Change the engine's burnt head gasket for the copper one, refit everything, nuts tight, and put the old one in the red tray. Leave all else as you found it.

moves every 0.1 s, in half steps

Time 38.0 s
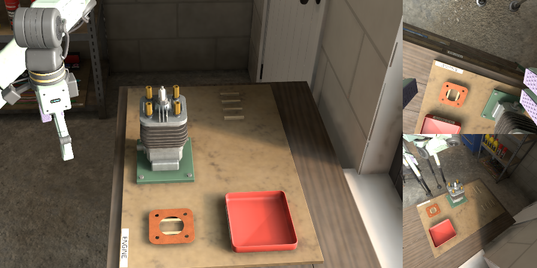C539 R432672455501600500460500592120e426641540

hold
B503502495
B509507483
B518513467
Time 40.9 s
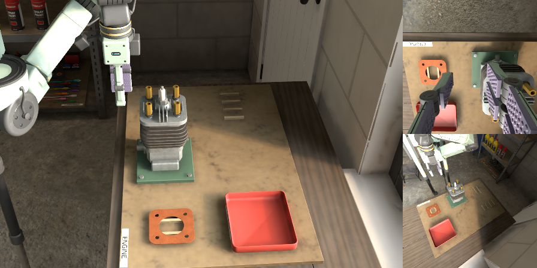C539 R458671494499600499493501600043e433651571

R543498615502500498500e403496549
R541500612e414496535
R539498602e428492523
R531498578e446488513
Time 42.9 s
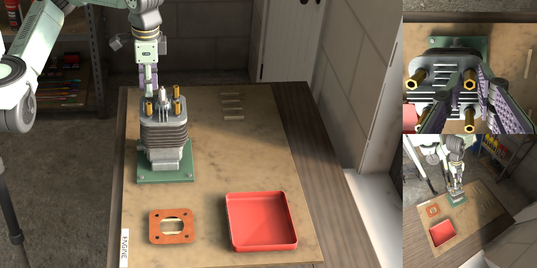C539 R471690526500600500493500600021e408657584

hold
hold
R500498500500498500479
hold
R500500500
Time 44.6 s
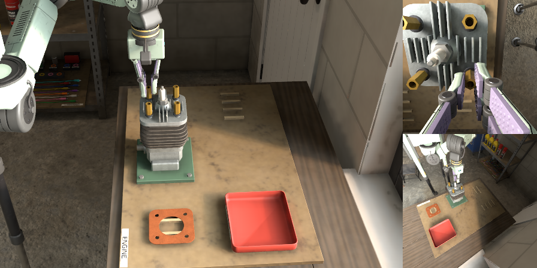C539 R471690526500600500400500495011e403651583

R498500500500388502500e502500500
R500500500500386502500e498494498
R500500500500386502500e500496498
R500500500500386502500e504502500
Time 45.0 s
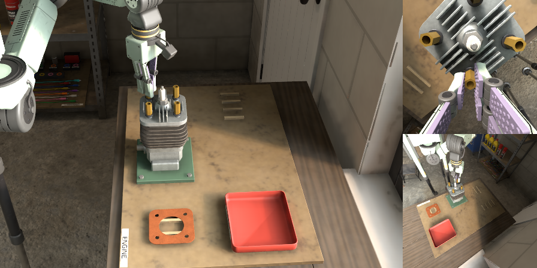C539 R471690526500600500448500415011e403651583

R500500500500386502500e502500500
R500500500500388502500e502500500
R500500500500386500500e502504502
R500500500500386500500e502504502
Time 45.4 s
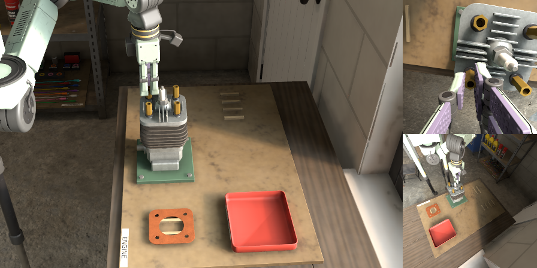C539 R471690526500600500531500405011e404651583

R500500500500388500500e500500500
R500500500500386500500e500498498
R500500500500386502500e502502500
R500500500500388502500e504504502
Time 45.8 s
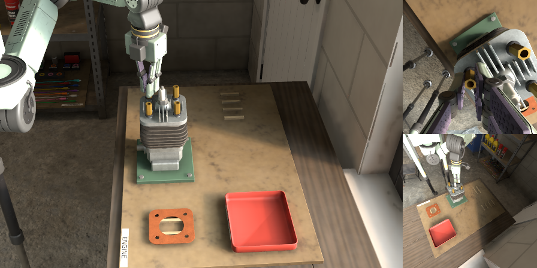C539 R470690526500600500592500462011e404651583

R500500500500386500500e498494498
R502500500500386500500e496494498
R502500500500388502500e498498500
R502500500500414500500e498496498
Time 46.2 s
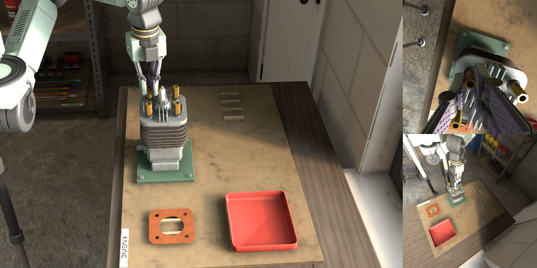C539 R470690526500600500590500543011e403650582

R500500500500458500500
hold
hold
R500500500500504500510
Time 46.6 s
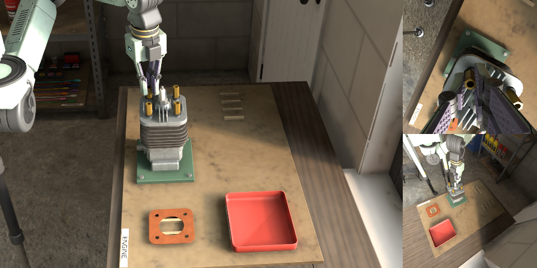C539 R470690526500600500585500552011e403650582

R500500500500516500508
R500500500500554500500
R500500500500594500500e524536512
R502500500500610500500e524534510
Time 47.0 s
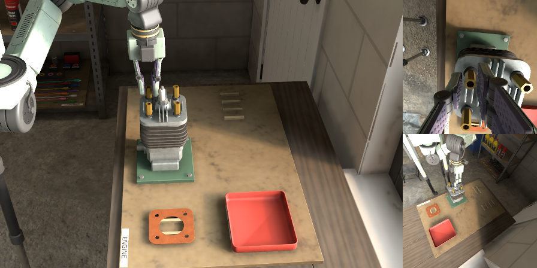C539 R471690526500600500600500504019e406654584

R502500500500612500500e514520506
R500500500500612500500e500502502
R498500500500614498500e500502500
R500500500500614498500e500504502
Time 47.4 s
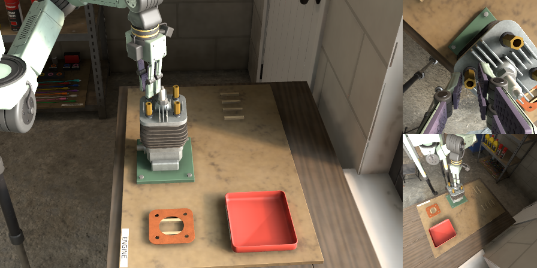C539 R470689526500600500568500427019e408657585

R500500500500614500500e500500500
R500500500500612500500e496494498
R500500500500614500500e498498500
R500500500500616500500e498498500
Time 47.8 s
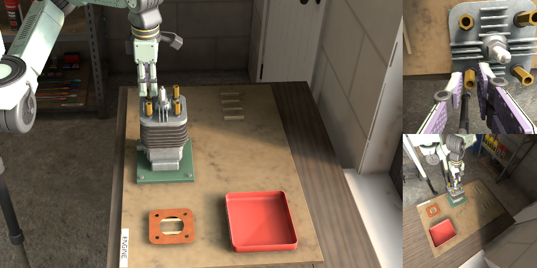C539 R471689526500600500501500400019e408657584

R500500500500616500500e502504502
R500500500498612498500e502506502
R500500500498612498500e496498500
R500500500500616500500e500500500
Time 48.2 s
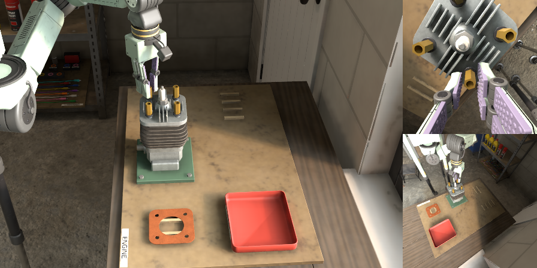C539 R471689526500600500417500444019e407657585

R500500500500616500500e502502500
R500500500500614498500e498498500
R500500500500612498500e498496500
R500500500500612500500e500498500
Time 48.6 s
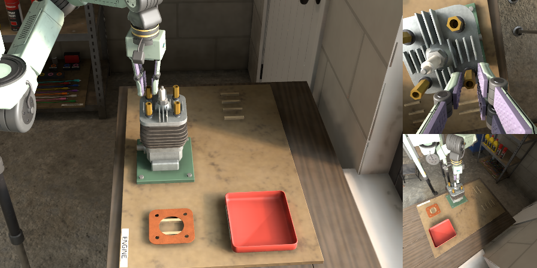C539 R471689526500600500404500527019e408657585

R500502500500614500500e498496498
R500500500500614500500e502506502
R500498500500612498500e504506502
R500500500500614498500e498498500
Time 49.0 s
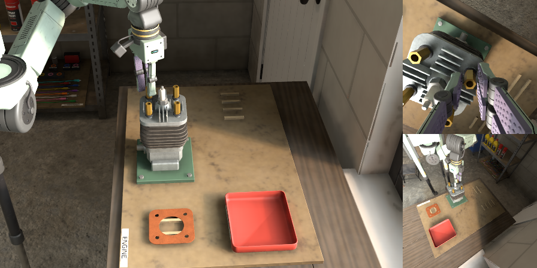C539 R471689526500600500458500591019e408658585

R500502500500606500500e492488496
R500500500500566500500e492486496
R500498500500522500500
hold
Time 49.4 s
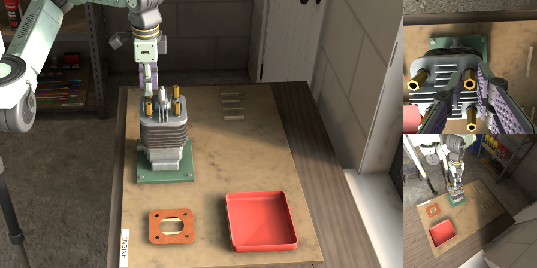C539 R471689526500600500498500600019e407655584

hold
R500500500500496500481
R500500500500484500500
R500500500500446500500
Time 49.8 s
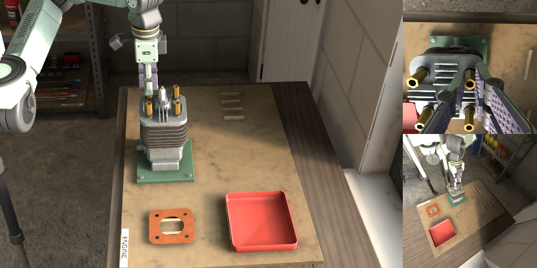C539 R471689526500600500487500599013e406655584

R500500500500408500500e480472490
R500500500500390500500e492490496
R500500502500388502500e496494498
R500500500500386502500e496494498
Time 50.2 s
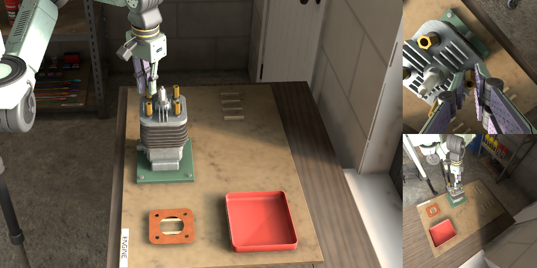C539 R471689526500600500418500558012e404651583

R500500500500388500500e500500500
R500500500500386500500e502504502
R500500500500386502500e504506502
R500500500500386502500e500500500
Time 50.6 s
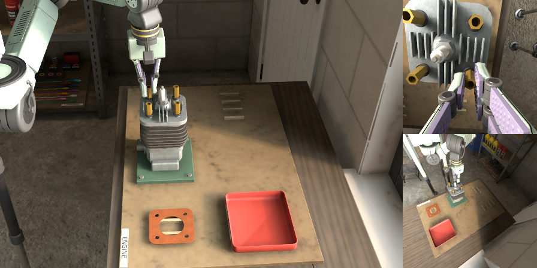C539 R471689526500600500403500474011e404651583

R498500500500386502500e498498500
R498500500500388502500e500500500
R500500500500386502500e500502502
R500500500500384502500e500500500
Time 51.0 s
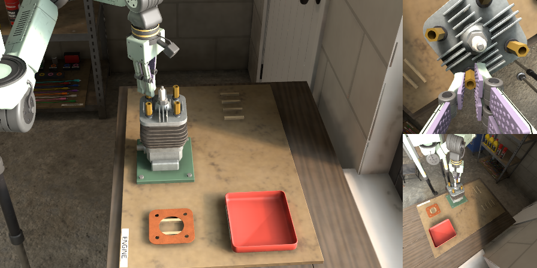C539 R471689526500600500457500410011e404651583

R500502500500388502500e500502502
R500502500500386500500e502504502
R500502500500388500500e502504502
R500502500500384502500e498498500
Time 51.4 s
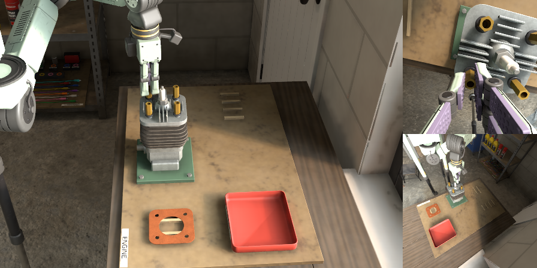C539 R471689526500600500530500404011e404651583

R500502500500384502500e498496498
R500502500500384500500e502504500
R500502500500388500500e504508502
R500502500500388502500e498496498
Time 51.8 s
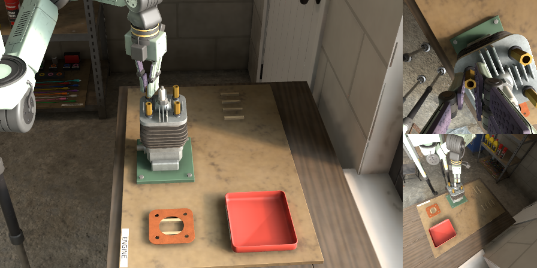C539 R470689526500600500596500472011e404651583

R500502500500388502500e496492498
R500502500500388502500e500498500
R500502500500394502500e500500500
R500502500500436502500
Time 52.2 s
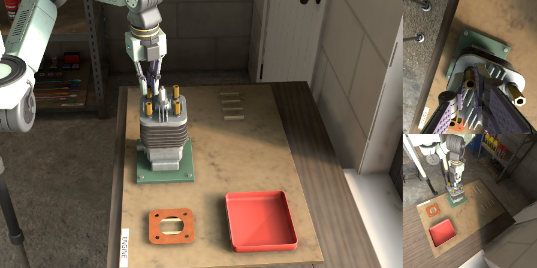C539 R470689526500600500590500543011e403650582

R500502500500476500500
R500502502500496500500
hold
R500502502500502500510
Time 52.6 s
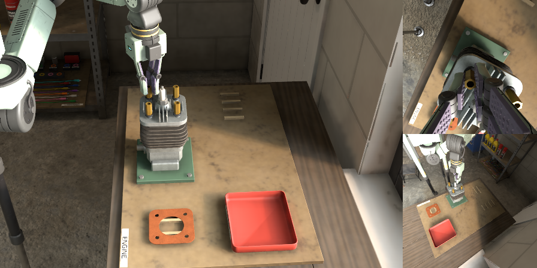C539 R470689526500600500585500553011e402649582

R500502500500506500508
R500502500500516500500e510514506
R500500500500554500500
R500500500500592500500e520530510
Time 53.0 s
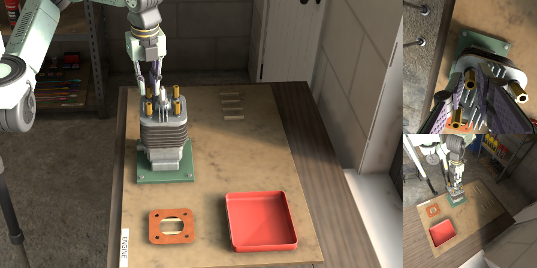C539 R470689526500600500593500536019e405653584

R502500500500612500500e524532508
R500500500500614498500e516520504
R500500500500614498500e502502500
R500500500500614500500e496492498
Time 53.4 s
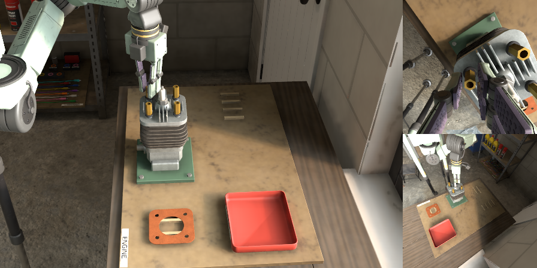C539 R471690526500600500588500453019e407657585

R500500500500614500500e502502500
R500500500500612498500e502506502
R500500500500614498500e498498500
R500500500500614500500e498498500
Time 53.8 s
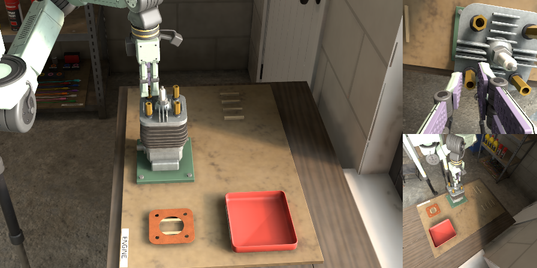C539 R471689526500600500510500401019e407657585

R500500500500612500500e500500500
R500500500500614500500e498498500
R500500500500614498500e500502500
R500500500500614498500e500502500
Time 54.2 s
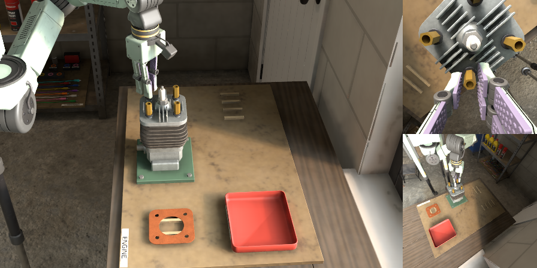C539 R471690526500600500431500427019e408657584

R500500500500612500500e498496500
R500500500500616500500e502500500
R500500500500612500500e502504502
R500500500500612500500e500500500
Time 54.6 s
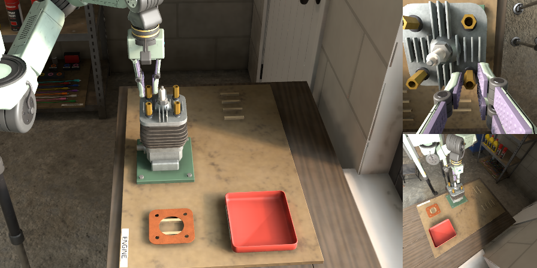C539 R471689526500600500400500505019e408657585

R500500500500614500500e500500500
R500500500500614500500e498498500
R500500500498614500500e496496500
R500500500498616500500e500504502
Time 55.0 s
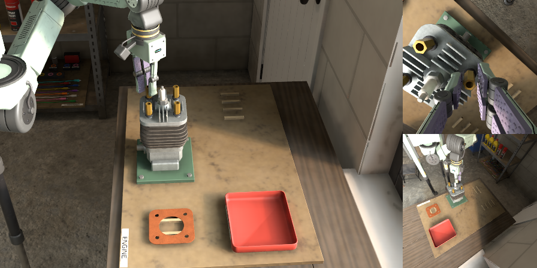C539 R470690526499600500440500580019e408657584

R500500500500614498500e500504502
R500500500500606498500e494492498
R500500500500564500500e492486496
R500500500500522500500
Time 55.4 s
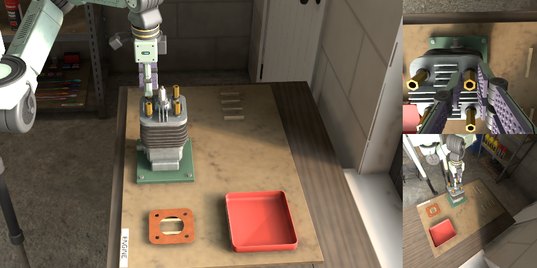C539 R471690526500600500497500600019e407656584

hold
R500500500500500500500
R500500500500500500481
R500500500500496500500
R500500500500484500500
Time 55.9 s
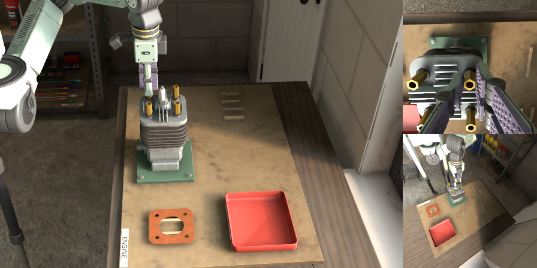C539 R471690526500600500496500600016e407656584

R500500500500446500500
R500500500500408500500e480470490
R500500500500390500500e488482494
R500500500500386502500e496490496
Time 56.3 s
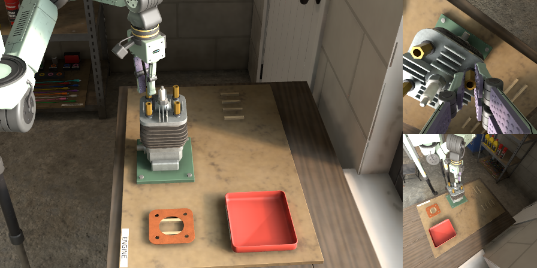C539 R471690526501600500432501574012e403651583

R500500500500388502500e500496498
R498500500500388502500e502502500
R498500500500386502500e504506502
R498500500500386502500e502502500
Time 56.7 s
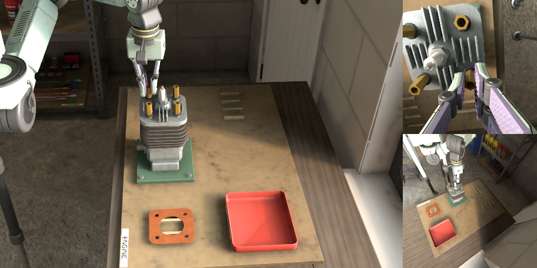C539 R471690526501600500400501496011e403651583

R498500500500386502500e502500500
R498500500500388502500e502500500
R498500500500388502500e502502500
R498498500500386502500e502502500
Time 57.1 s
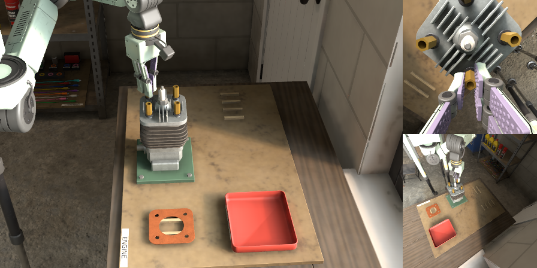C539 R471689526501600500439501421011e403651583

R500498500500386502500e502500500
R500498500498388502500e502500500
R500498500498388500500e502504502
R500498500500386500500e496496500
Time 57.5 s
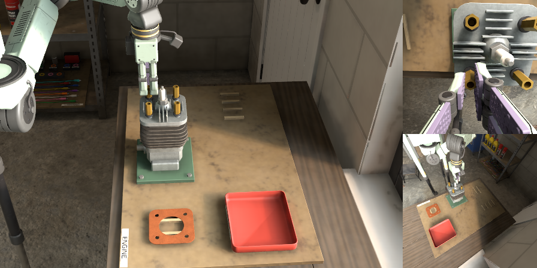C539 R471689526500600500520500402011e404651583

R500498500500384500500e496494498
R500498500500386500500e500500500
R500498500500388502500e506506502
R500498500500386502500e506506502
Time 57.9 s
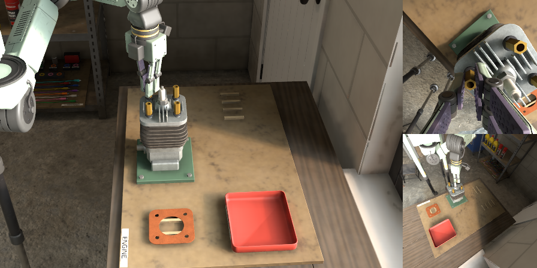C539 R470689526500600500581500442011e404651583

R500498500500384500500e498496498
R500498500500386500500e494492498
R500498500500386500500e498496498
R500498500500394500500e500498498
